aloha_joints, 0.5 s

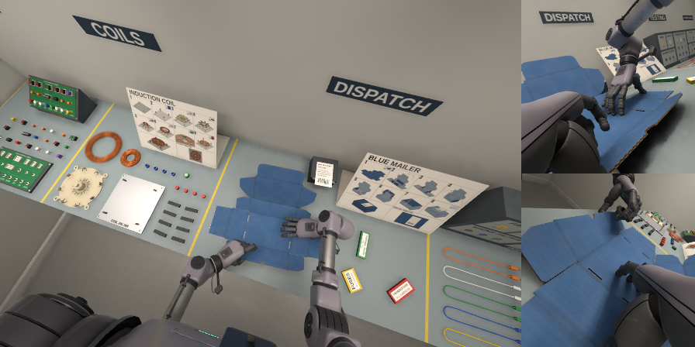R joints 2 -5 76 30 -87 -104, 331 -144 855, -2 -3 -100, -20 98 -2, 96, tips 16 -38 106, 29 133 104, 5 137 102, -19 133 102, -45 124 83. L joints -38 -4 100 80 -41 -81, 191 55 891, 17 -52 -84, -83 38 -41, 30, tips 15 -15 109, 24 -77 110, 5 -44 75, -11 -40 66, -27 -38 60. Torso joints 701. Base. Camera 214 15 1788, 35 10 -93, 28 -96 0
[-0.669, -0.065, 1.745, 1.398, -0.715, -1.415, 0.31, 0.015, -0.015, 0.109, 0.024, -0.077, 0.110, 0.005, -0.044, 0.075, -0.011, -0.040, 0.066, -0.027, -0.038, 0.060, 0.036, -0.085, 1.320, 0.524, -1.522, -1.822, 1.00, 0.016, -0.038, 0.106, 0.029, 0.133, 0.104, 0.005, 0.137, 0.102, -0.019, 0.133, 0.102, -0.045, 0.124, 0.083, 0.701, 0.000, 0.000, 0.000]

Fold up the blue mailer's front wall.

[-0.549, -0.114, 1.855, 1.049, -1.048, -1.257, 0.29, 0.017, -0.018, 0.107, 0.024, -0.077, 0.110, 0.005, -0.044, 0.075, -0.011, -0.040, 0.067, -0.027, -0.038, 0.060, 0.038, -0.119, 1.288, 0.419, -1.479, -1.799, 1.00, 0.014, -0.038, 0.106, 0.028, 0.130, 0.107, 0.005, 0.122, 0.114, -0.019, 0.132, 0.103, -0.045, 0.125, 0.081, 0.700, 0.000, 0.000, 0.000]
